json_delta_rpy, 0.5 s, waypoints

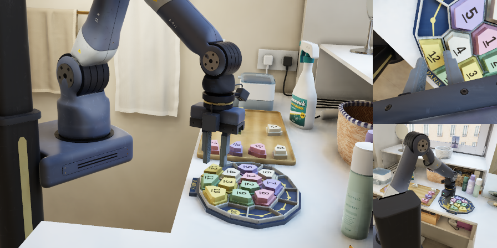R 103 -432 52, 0 0 -100, 27 -96 0, 29. Base. Camera -629 -1000 414, 71 64 -29, 68 -74 4

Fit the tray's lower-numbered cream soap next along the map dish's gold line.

{"arm": {"position": {"x": 179.5, "y": 42.0, "z": 31.1}, "rotation": {"roll": 0.0, "pitch": -0.6, "yaw": -22.7}, "grip": 0.53}}
